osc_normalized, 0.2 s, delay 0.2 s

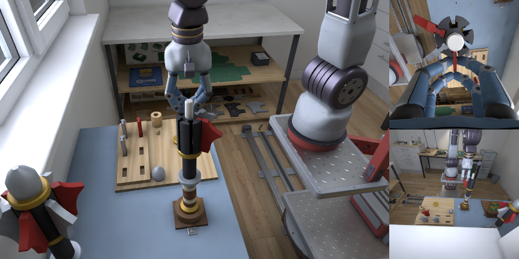R 718 100 334, 0 1 -100, 100 -8 0, 2, tips 18 -7 146, 18 11 145, -18 4 146, -18 -7 146. Base. Camera 790 617 686, -13 -77 -63, -99 16 1

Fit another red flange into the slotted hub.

[-0.046, 0.017, 0.000, 0.000, -0.001, -0.219, 1.00, 0.000, 0.000, 0.000, 0.000, 0.000, 0.000, 0.000, 0.000, 0.000, 0.000, 0.000, 0.000, 0.000, 0.000, 0.000]
